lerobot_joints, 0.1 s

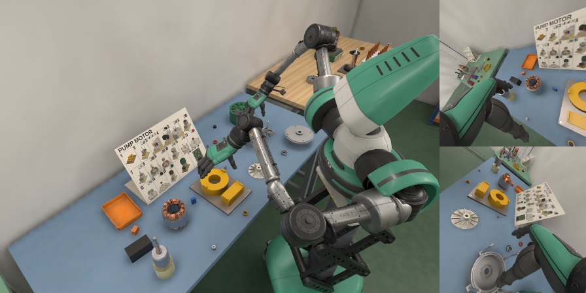R joints 11 137 -75 109 -149 -43 -127, 226 -553 183, 3 1 -100, 91 42 3, 96, tips 15 -11 123, 24 103 125, 6 104 125, -10 40 66, -21 39 60. L joints 92 12 -71 96 52 -101 73, 493 -66 346, 0 0 -100, -100 0 0, 96, tips 15 12 123, 21 -106 124, 4 -106 125, -13 -107 122, -28 -104 102. Torso joints 295. Base. Camera 571 611 1056, -10 -74 -66, -99 15 -3
{"right_j1.pos": 11.5, "right_j2.pos": 137.2, "right_j3.pos": -74.8, "right_j4.pos": 109.2, "right_j5.pos": -149.1, "right_j6.pos": -43.5, "right_j7.pos": -126.9, "right_grip.pos": 100, "right_thumb_x.pos": 15.3, "right_thumb_y.pos": -10.6, "right_thumb_z.pos": 123.5, "right_index_x.pos": 23.8, "right_index_y.pos": 102.6, "right_index_z.pos": 125.4, "right_middle_x.pos": 5.9, "right_middle_y.pos": 104.0, "right_middle_z.pos": 125.3, "right_ring_x.pos": -9.7, "right_ring_y.pos": 40.3, "right_ring_z.pos": 66.2, "right_little_x.pos": -21.5, "right_little_y.pos": 39.0, "right_little_z.pos": 59.7, "left_j1.pos": 92.0, "left_j2.pos": 11.8, "left_j3.pos": -70.7, "left_j4.pos": 95.7, "left_j5.pos": 52.1, "left_j6.pos": -101.2, "left_j7.pos": 73.3, "left_grip.pos": 100, "left_thumb_x.pos": 15.0, "left_thumb_y.pos": 12.0, "left_thumb_z.pos": 123.1, "left_index_x.pos": 21.1, "left_index_y.pos": -105.6, "left_index_z.pos": 124.2, "left_middle_x.pos": 4.0, "left_middle_y.pos": -106.2, "left_middle_z.pos": 125.3, "left_ring_x.pos": -12.5, "left_ring_y.pos": -106.9, "left_ring_z.pos": 121.5, "left_little_x.pos": -28.1, "left_little_y.pos": -104.4, "left_little_z.pos": 102.2, "t1.pos": 294.7, "forward.pos": 0.0, "left.pos": 0.0, "turn_left.pos": 0.0}

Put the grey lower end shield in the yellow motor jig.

{"right_j1.pos": 5.8, "right_j2.pos": 131.9, "right_j3.pos": -79.5, "right_j4.pos": 97.6, "right_j5.pos": -148.5, "right_j6.pos": -56.4, "right_j7.pos": -136.6, "right_grip.pos": 100, "right_thumb_x.pos": 15.2, "right_thumb_y.pos": -10.8, "right_thumb_z.pos": 123.2, "right_index_x.pos": 23.9, "right_index_y.pos": 104.1, "right_index_z.pos": 125.6, "right_middle_x.pos": 5.9, "right_middle_y.pos": 104.2, "right_middle_z.pos": 125.3, "right_ring_x.pos": -9.8, "right_ring_y.pos": 40.4, "right_ring_z.pos": 66.1, "right_little_x.pos": -21.3, "right_little_y.pos": 39.1, "right_little_z.pos": 59.7, "left_j1.pos": 92.1, "left_j2.pos": 11.8, "left_j3.pos": -70.6, "left_j4.pos": 95.6, "left_j5.pos": 52.1, "left_j6.pos": -101.3, "left_j7.pos": 73.2, "left_grip.pos": 100, "left_thumb_x.pos": 15.0, "left_thumb_y.pos": 12.0, "left_thumb_z.pos": 123.1, "left_index_x.pos": 21.1, "left_index_y.pos": -105.6, "left_index_z.pos": 124.2, "left_middle_x.pos": 4.0, "left_middle_y.pos": -106.2, "left_middle_z.pos": 125.3, "left_ring_x.pos": -12.6, "left_ring_y.pos": -106.9, "left_ring_z.pos": 121.5, "left_little_x.pos": -28.2, "left_little_y.pos": -104.3, "left_little_z.pos": 102.2, "t1.pos": 294.6, "forward.pos": 0.2, "left.pos": 0.0, "turn_left.pos": 0.0}
